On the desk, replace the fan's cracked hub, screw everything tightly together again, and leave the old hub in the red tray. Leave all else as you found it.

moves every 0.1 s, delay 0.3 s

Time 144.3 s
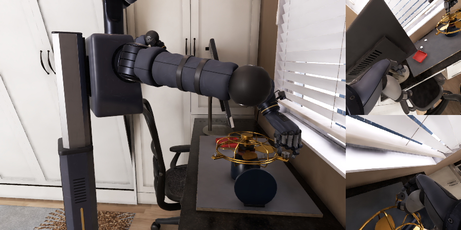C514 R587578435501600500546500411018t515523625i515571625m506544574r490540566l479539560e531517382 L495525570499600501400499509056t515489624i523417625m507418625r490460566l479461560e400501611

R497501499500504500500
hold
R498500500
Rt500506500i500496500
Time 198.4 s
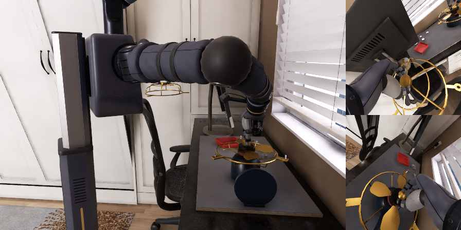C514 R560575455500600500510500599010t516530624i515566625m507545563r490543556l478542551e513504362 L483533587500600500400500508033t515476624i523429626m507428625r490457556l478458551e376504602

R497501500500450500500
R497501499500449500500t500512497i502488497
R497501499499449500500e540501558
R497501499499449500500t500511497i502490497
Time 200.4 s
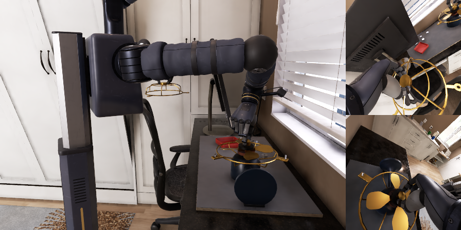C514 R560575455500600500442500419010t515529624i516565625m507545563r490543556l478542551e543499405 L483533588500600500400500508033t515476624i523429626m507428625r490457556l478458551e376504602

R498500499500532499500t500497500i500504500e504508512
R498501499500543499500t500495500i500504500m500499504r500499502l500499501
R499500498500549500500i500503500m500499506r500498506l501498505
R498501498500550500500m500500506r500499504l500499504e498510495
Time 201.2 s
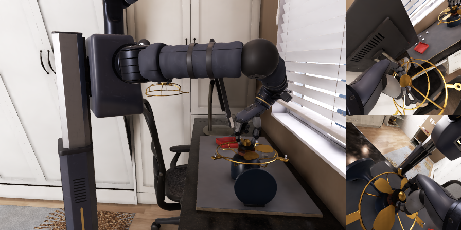C514 R560575455500600499400500508020t515522624i515571625m507544570r490541561l478540555e538503392 L483533587500600500400500508033t515476624i523429626m507428625r490457556l478458551e376505602

R498501498501551500500m500500502r500500502e487504482
R498500498500551499500l500500502
R498500498500550499500l500500502
R497500499500549500500r500501501
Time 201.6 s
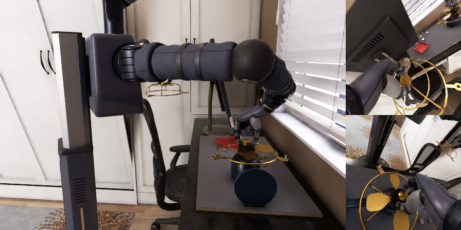C514 R560575455500600500434500575021t515522624i515572625m506543573r490540564l479540558e528504376 L483533587500600500400500508033t515476624i523429626m507428625r490457556l478458551e376504602

R497500499500544500500e494497496
R497501498500537500500
R498500498500534500500
R497501499500533500500
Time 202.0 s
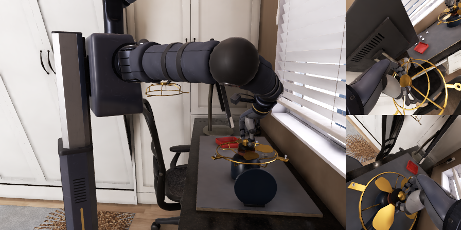C514 R560575455500600500501500600021t515522624i515572625m506543574r490540566l478540559e516504364 L483533587500600500400500508033t515476624i523429626m507428625r490457556l478458551e376504602

R496501500500532500500
R497501500499531500500
R498501499499533500500
R498501499500536500500
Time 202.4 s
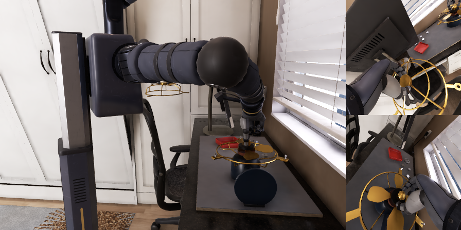C514 R560575455500600500543500590021t515521624i515572625m506543574r490540566l478540559e511505361 L483533587500600500400500508033t515476624i523429626m507428625r490457556l478458551e376504602

R498501500500537499500
R499501500500541500500
R499501500500547500500
R499501500500550500500
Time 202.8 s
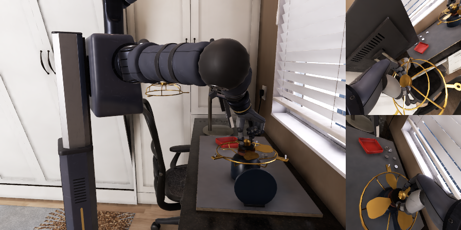C514 R560575455500600500582500557021t515521624i515572625m506543574r490540566l478540559e512505361 L483533587500600500400500508033t515476624i523429626m507428625r490457556l478458551e376504602

R498501500499551500500
R498502500499551500500
R497502500499551500500e537505557
R497501500499551501500
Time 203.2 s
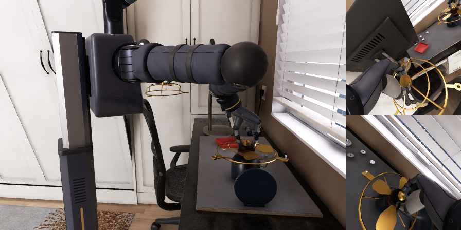C514 R560575455500600501600500490021t515521624i515572625m506543574r490540566l478540559e525506372 L483533587500600500400500508033t515476624i523429626m507428625r490457556l478458551e376504602

R498500500499551501500e524499551 Le526500512
R497501500500545501500e519488545 Lt501481495e525500513
R498500500500535501500e514483536 Le526500512
R498500499500521501500
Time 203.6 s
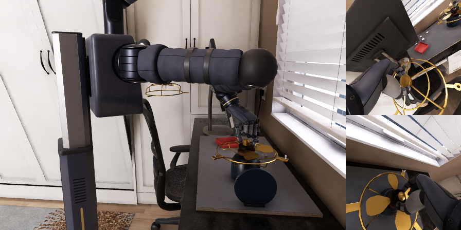C514 R560575455500600500558500418021t515521624i515572625m506543574r490540566l478540559e539507395 L483533587500600500400500508033t515476624i523429626m507428625r490457556l478458551e376504602

R498500499500509500500e506497518
hold
hold
Rt500501500i500501500
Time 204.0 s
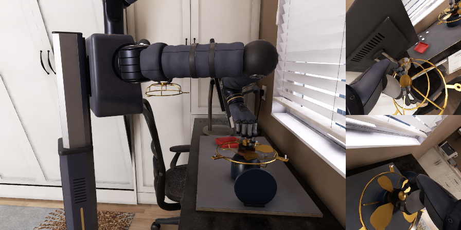C514 R560575455500600500526500404021t515521624i515572625m506543574r490540566l478540559e542503401 L483533588500600500400500508033t515476624i523429626m507428625r490457556l478458551e376504602

R498500500t500505500i500496500
R498500500499499500500i500496500e505497515
Rt500505500e505495516
R498500500500499500500t500504500i500496500e505495517
Ri500496500
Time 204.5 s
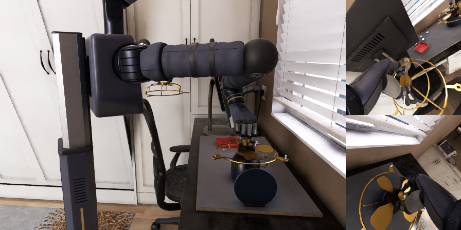C514 R560575455500600500526500403018t515524624i515571625m506543574r490540566l478540559e542502402 L483533588500600500400500508033t515476624i523429626m507428625r490457556l478458551e376504602

R498501499500497500500i500496500
R498501499500488500500t500504499i500497499
R498500499500477500500t501513496i502489497m500500498r500500498l501500498
R498501499500465500500t502521493i503481494m500500497r500500497
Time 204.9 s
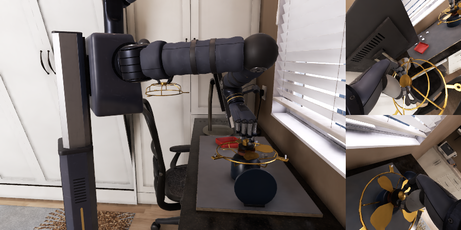C514 R560575455500600500528500404012t515528625i515567625m506543574r490540566l478540559e542499403 L483533588500600500400500508033t515476624i523429626m507428625r490457556l478458551e376504602

R498501499500455500500t501522493i503479493m500500497r500500497l501500497
R498500499500450500500t502521493i503479493m500500497r500500497
R498500499500449500500m500500497r500500497l500500498
R498501499500450500500t502521493m500500497r500500497l500500498e481500468
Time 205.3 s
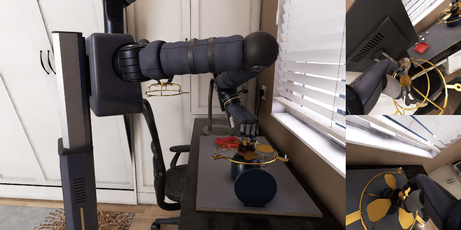C514 R560575455500600500564500423010t515530624i516566625m506543572r490540564l479540558e540498398 L483533588500600500400500508033t515476624i523429626m507428625r490457556l478458551e376504602

R498501499500450499500m500500497r500500497l500500498
R498501499500449499500e472513463
R498501499500450500500m500500497r500501497l500501498
R498501499501454500500
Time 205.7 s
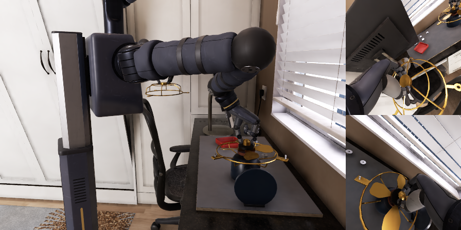C514 R560575455499600500599501489009t515530624i516566625m506543568r490540561l479540555e531498381 L483533587500600500400500508033t515476624i523429626m507428625r490457556l478458551e376504602

R498501499501459500500m500500497l500501498
R498501499500463500500t504521493m500501498r500501499
R497501500500466500500
R497501499500468500500 Lt503482495
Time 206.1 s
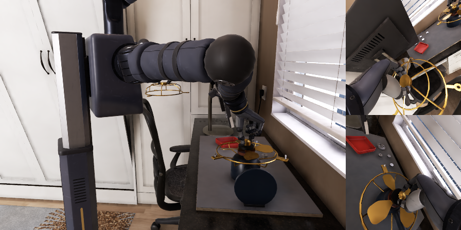C514 R560575455500600500582500557009t514530624i516566625m506544565r490541558l478541553e515503364 L483533587500600500400500508033t515476624i523429626m507428625r490457556l478458551e376504602

R497501499500468500500m500501499r499501499l500501499
R497501500500468500500e527495520
R497501500500467500500 Lt502481495i501510498m498511496
R497501500500466500500 Lt502479495
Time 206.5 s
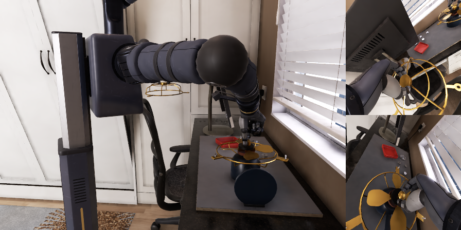C514 R560575455500600500545500589010t515530624i516566625m506545563r490542557l478541552e511504360 L483533587500600500400500508033t515476624i523429626m507428625r490457556l478458551e376504602

R497501499500462500500
R497501499500457500500
R497501500500452501500 Lt502480495
R497501500500450501500e546501552 Lt502481495
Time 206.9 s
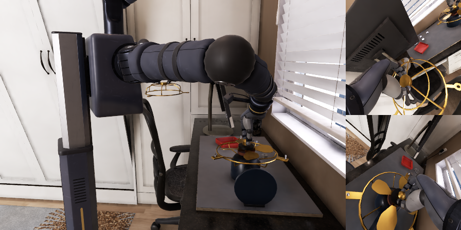C514 R560575455500600500488500599010t516530624i516565625m506545562r490542556l478542551e517503365 L483533587500600500400500508033t515476624i523429626m507428625r490457556l478458551e376504602

R497501499500449500500 Lt502482496i502509498m498510497
R497500499500449500500e541500560 Lt502483496
R497501499499449500500
R497500499499449499500 Li501508498m498509497
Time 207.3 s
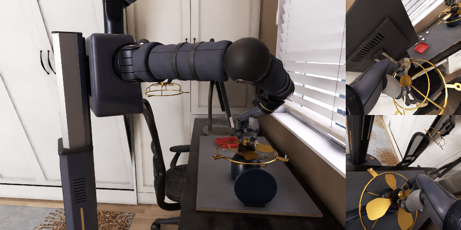C514 R560575455500600500431500573010t515530624i516565625m506545562r490542556l478542551e527503375 L483533587500600500400500508033t515476624i523429626m507428625r490457556l478458551e376504602

R497501499499449499500e527502557 Lt501483496
R497501499499449500500
R497500499499449500500e519498552
R497501499499450499500 Lt502481495i501509498m498510496
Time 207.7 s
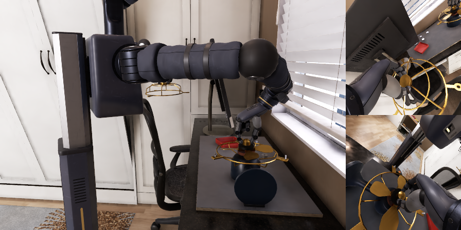C514 R560575455500600501400500504010t516530624i516565625m506545562r490542556l478542551e537503390 L483533588500600500400500508033t515477625i523429625m507428625r490457556l478458551e376505602

R497500498499457499500
R498500498499467499500 L497499500
R498501498499480499500i502481494r500501500
R498501499499492499500 Lt502480494m498511496
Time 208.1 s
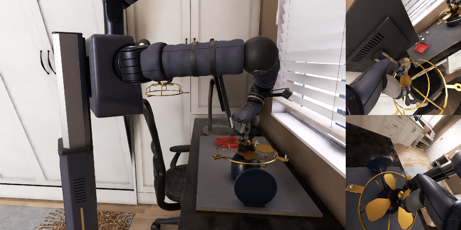C514 R560575455499600501424500435010t517529624i516565625m506545562r490542556l478542551e542500403 L483533588500600500400500508033t515477624i523429625m507428625r490457556l478458551e376504602

hold
Rt500519494i503482494 Lt502479494i501510498
R498500498500500499500t500517495i503484495 Lt503476494i501511498m498513496e524494512
R498498498t500516495i503485495 Lt503476493i501512497
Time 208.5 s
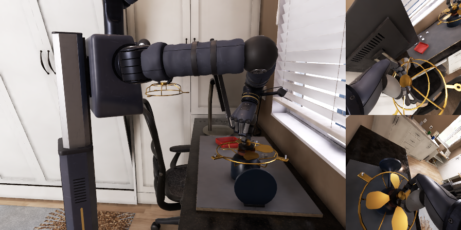C514 R560575455499600500442500418010t517530624i515565625m506545562r490543556l478542551e543500405 L483533587500600500400500508033t515477624i523429625m507428625r490457556l478458551e376504602

R498496498t500515495
R498491499i502486496 Lt503479494i501511497m498512495
R498485499t501515496i501487496
R498486499t502514496 Lt502480495i501510498m498511496
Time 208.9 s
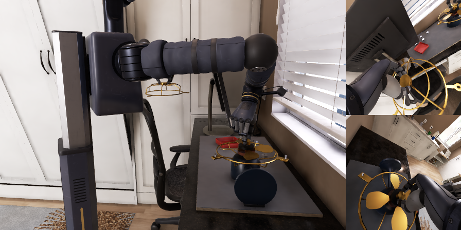C514 R560574455499600500442500418011t515529624i516565625m506545562r490543556l478542551e543498406 L483533587500600500400500508033t515476624i523429625m507428625r490457556l478458551e375503602

R498489499 Lt502478494
R498494499i502488496 Li501511498m498512496
hold
hold
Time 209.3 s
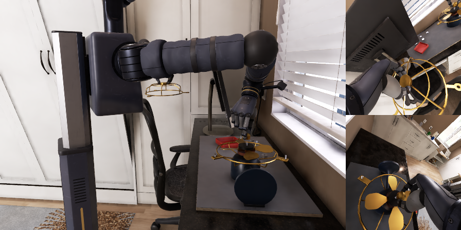C514 R560568455500600500442500418011t514529624i515565625m506545562r490543556l478542551e542496404 L483533587500600500400500508033t515476624i523429625m507428625r490457556l478458551e375503602

R498498502500502500500 Lt502480495i501510498m498511496
R498496505500504500500
R499497513500509500500
R500500521500515500500
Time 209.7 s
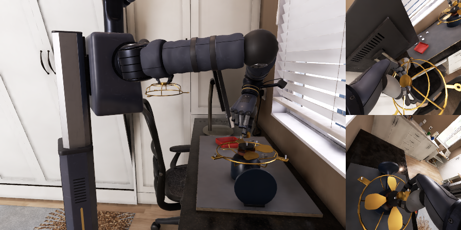C514 R560567455500600500442500419011t514529624i516566625m506545562r490543556l478542551e542496404 L483533587500600500400500508033t515476624i523429626m507428625r490457556l478458551e375503602

R500501529500520500500e510508543 Lt502481495i501509498
R499501534500524500500e509510545
R499500537500526499500e508511547
R499500538500527500500e506514546
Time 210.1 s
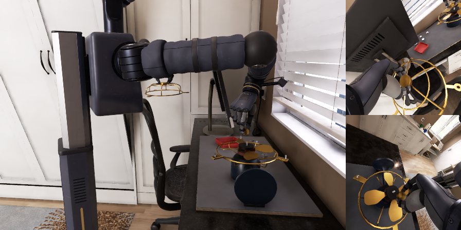C514 R560566462499600500428500430011t514529624i516566625m506545562r490543556l478542551e544497408 L483533587500600500400500508033t515477624i523429626m507428625r490457556l478458551e375503602

R498500539500526500500e504513546
R497502538500526500500
R499506535500527499500
R500512532500527499500t503514496i501488497
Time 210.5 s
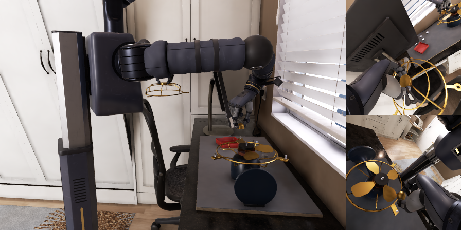C514 R561566482499600499405499468011t514529624i516566625m506545562r490543556l478542551e546498422 L483533587500600500400500508033t515477624i523429626m507428625r490457556l478458551e375503602

R502520525500527500500
R503527519501527500500e500526529
R504532515501526500500e498525526
R505533513500525499500
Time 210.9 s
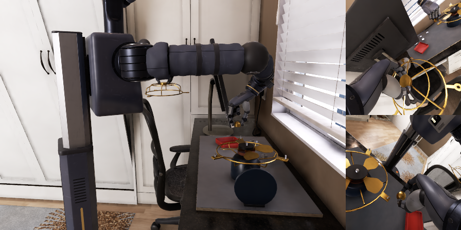C514 R562570495499600499400499505011t515530624i515566625m506545562r490543556l478542551e546502428 L483533587500600500400500508033t515477624i523429626m507428625r490457556l478458551e375503602

R504534512500525499500
R503534512500525500500
R502532512500523500500
R499529511501520500500
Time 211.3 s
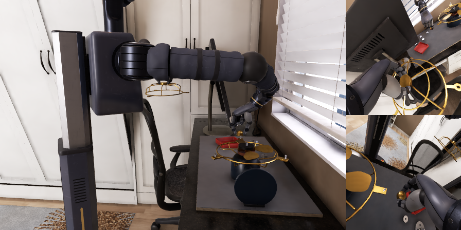C514 R568583503499600499411499546011t516530624i515566625m506545562r490543556l478542551e546509429 L483533587500600500400500508033t515477624i523429626m507428625r490457556l478458551e375502602

R496526509501515499500e495524527
R493524507500510499500e494522530
R489522506500504500500e493524534
R484521504
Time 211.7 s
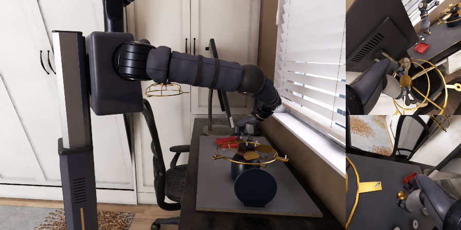C514 R574598508498600500436499577011t516530624i515566625m506545562r490543556l478542551e545518429 L483533587500600500400500508033t515477624i523429626m507428625r490457556l478458551e375503602

R482515504501496501500
R481508504
R480502504
R480499504t501513497
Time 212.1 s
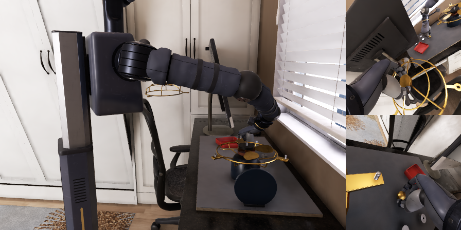C514 R576607509499600499442500582011t516530624i515566625m506545562r490543556l478542551e544522432 L483533587500600500400500508033t515477624i523429626m507428625r490457556l478458551e375503602

R479499505501495501500
hold
hold
Rt501509498i502490498
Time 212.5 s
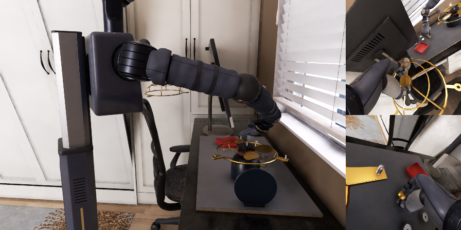C514 R576608508499600500443500582011t515530624i515566625m506545562r490543556l478542551e544524432 L482533587500600500400500508033t515477624i523429626m507428625r490457556l478458551e375503602

R477499506t500503499i500497499
Rt500499500i500501500
Rt500498500i500502500
Rt500497500i500503500
Rt500495500i500504500
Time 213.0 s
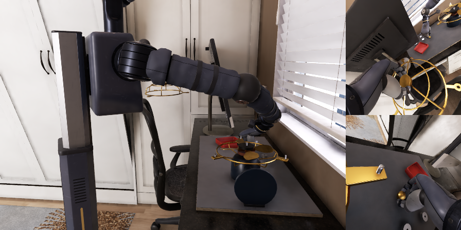C514 R577608508500600500443500582011t515530624i515567625m506545562r490543556l478542551e544524432 L482533587500600500400500508033t515477624i523429626m507428625r490457556l478458551e375503602

Rt500484500i500513500m500499505r500498503l500498503
Rt500473500i500524500m500498507r500499503l500499503
Rt500472499i500525499m500499508r500498507l501498506
Rt500478498i501520498m500500506r500500504l501500504
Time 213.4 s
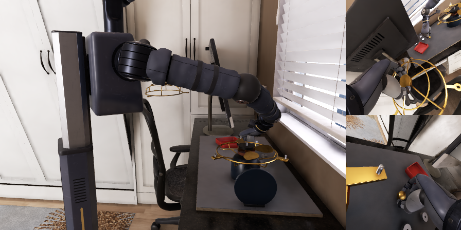C514 R576608508500600500443500582014t515528624i515569625m506545562r490543556l478542551e544524432 L483533587500600500400500508033t515477624i523429626m507428625r490457556l478458551e375503602

Rt500488498i500502500m500500505r500500504l500500503
R478498506t500504500i500493501r500500502l500500502
Rt500510501i500491501r500500502
Rt500510502i500493501
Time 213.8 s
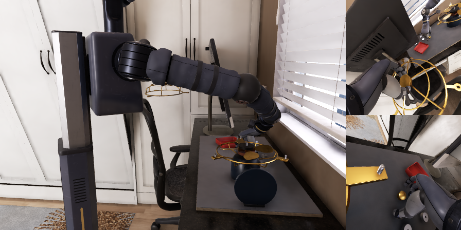C514 R576609508499600500443500582059t515496623i515598624m506544572r490541563l478540557e544524432 L483533587500600500400500508033t515477624i523429626m507428625r490457556l478458551e375503602

Rt500505501r500499501l501500501
Ri500496501r500499501l501499501
Rt500508500i500492500m500500499r500499500l501499500
Rt500513500i501486500m500500497r500500497l500500497
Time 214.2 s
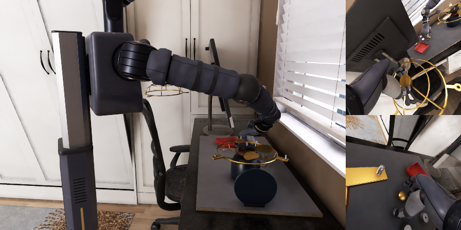C514 R576608508499600500443500582049t515503624i515590625m506543574r490541565l478540558e544524432 L483533587500600500400500508033t515477624i523429626m507428625r490457556l478458551e375503602

Rt500515500i501484500l501500497
Rt501509500i501491500m500500497r500500497
R479499505t500501500i500499500m500500497r500500497l501501498
R479495504t500496500i500503500m500500497l500500498
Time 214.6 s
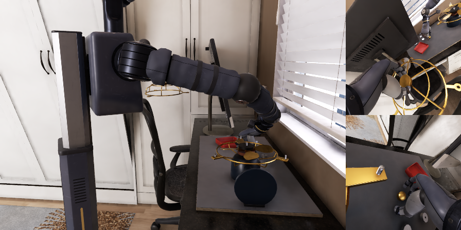C514 R576608508499600500443499582036t515512624i515582626m506543572r490540564l479539557e544524432 L482533587500600500400500508033t515477624i523429626m507428625r490457556l478458551e375503602

R480489504t500494500i500504500m500500497r500500497l500500498
R481481504t500496500m500500506r500500503l500499503
R481475501500496501500t500492500i500507500m500500506
R482471492500497500500r500500504e502490506
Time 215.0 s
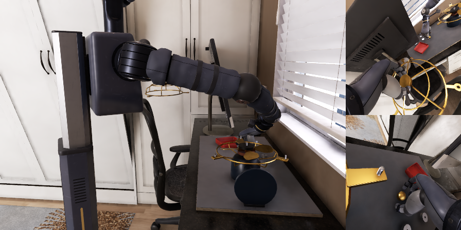C514 R576607508499600500443500582031t515515624i516580626m506544568r490540560l479540555e544524432 L483533587500600500400500508033t515477624i523429626m507428625r490457556l478458551e375503602

R482467483500497500500r500500502l500500502e503487497
R483462476r500500502e502485491
R484458471500498501500r500500502l500500502e500482486
R485455469
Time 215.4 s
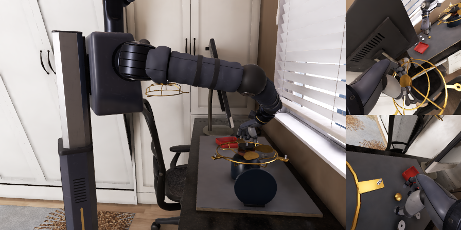C514 R575594504500600500443500582043t515507625i515587626m506544574r490540564l479539558e545515422 L483534588500600500400500508033t515477624i523429626m507428625r490457556l478458551e375503602

R484457468
R484461465499498500500
R485466462
R486480456499499500500e493495483
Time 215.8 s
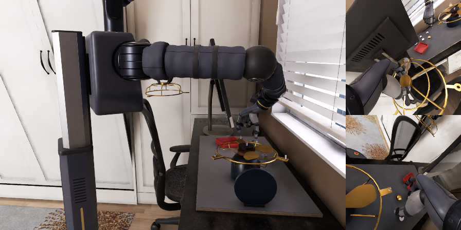C514 R572578492500600501442500581044t515506624i515587626m506544574r490540566l479539560e544505409 L483533587500600500400500508033t515477624i523429626m507428625r490457556l478458551e375502602

R485494452499499501500e492500483
R485504454500499501500e493506486
R486509459
R488510467499499500500
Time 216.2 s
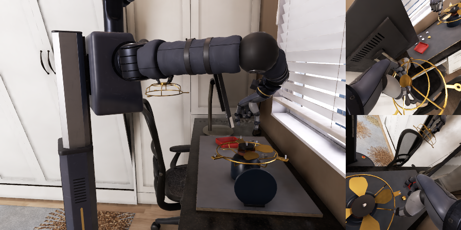C514 R565566472500600500440500580044t515506624i515587626m506544574r490540566l479539560e535499387 L483533587500600500400500508033t515477624i523429626m507428625r490457556l478458551e375503602

R491508474
R493505482
R495503489
R497502495
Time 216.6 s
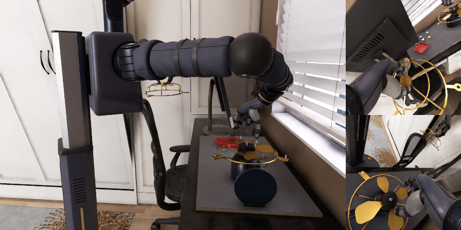C514 R561569458501600500439500579044t515506624i515587626m506544574r490540566l479539560e527501376 L483533587500600500400500508033t515477624i523429626m507428625r490457556l478458551e375503602

hold
hold
hold
hold
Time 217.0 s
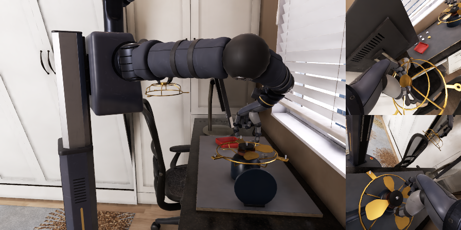C514 R560570455500600500439500579044t515506624i515587626m506544574r490540566l479539560e526502374 L483533587500600500400500508033t515477624i523429626m507428625r490457556l478458551e375503602

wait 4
R498505498
R498511498
R498516498
R499518499
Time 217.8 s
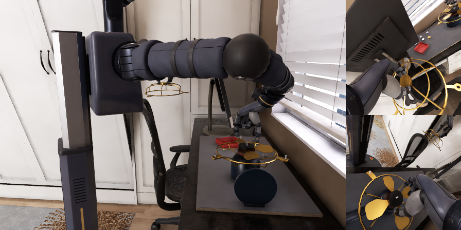C514 R560571455500600500439500579044t515506624i515587626m506544574r490540566l479539560e526502374 L483533587500600500400500508033t515477624i523429626m507428625r490457556l478458551e375503602

R499515499
R498510499
R498505498
hold
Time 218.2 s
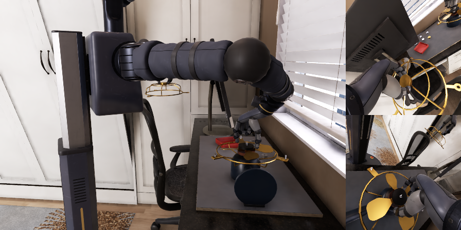C514 R560577455500600500439500579044t515506624i515587626m506544574r490540566l479539560e527504375 L483533587500600500400500508033t515477624i523429626m507428625r490457556l478458551e375503602

hold
Rt500504500i500498500
Rt500510500i500491500
Rt500504500i500497500r500500499l500500499
Rr500501500
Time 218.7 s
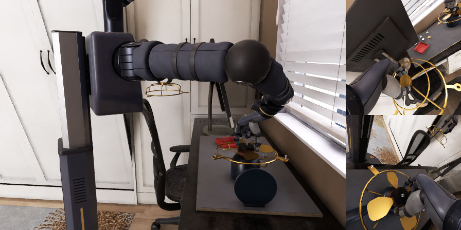C514 R560579455500600500439500579044t515506624i515587626m506544574r490540566l479539560e527504375 L483533587500600500400500508033t515477624i523429626m507428625r490457556l478458551e375503602

Rt500503500i500496500
Rt500503500i500496500l501500500
Rt500504500
Rt500505499i500495499r500499500
Rt500511498i500488498m500500497r500500497l500501498
